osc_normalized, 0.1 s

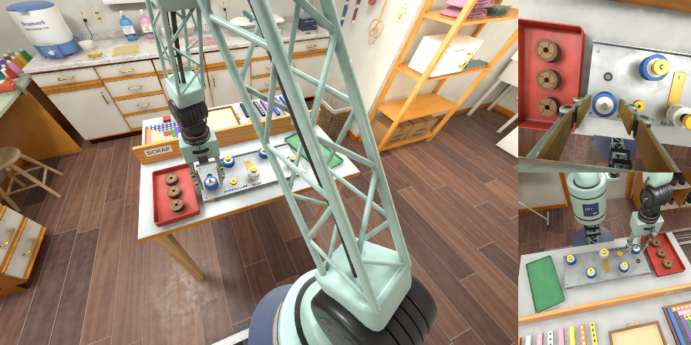R 605 205 47, 0 0 -100, 0 -100 0, 70. Camera 53 184 707, 61 -22 -76, -33 -94 0

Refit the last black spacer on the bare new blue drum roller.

[0.000, 0.000, 0.067, 0.000, 0.000, 0.000, 0.20]
